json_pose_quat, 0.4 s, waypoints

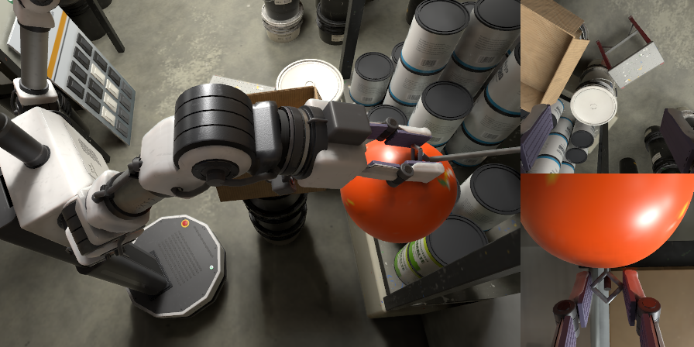R 561 -631 1790, 80 -45 -39, 49 87 -2, 29. L 563 247 1576, 0 0 -100, 0 100 0, 96. Camera 350 -704 2125, 17 41 -89, 83 -55 -10
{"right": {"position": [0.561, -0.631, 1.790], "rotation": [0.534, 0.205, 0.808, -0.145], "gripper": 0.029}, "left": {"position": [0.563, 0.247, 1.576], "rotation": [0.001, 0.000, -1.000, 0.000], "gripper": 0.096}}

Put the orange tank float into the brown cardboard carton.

{"right": {"position": [0.550, -0.610, 1.792], "rotation": [0.508, 0.205, 0.826, -0.136], "gripper": 0.021}, "left": {"position": [0.564, 0.247, 1.576]}}
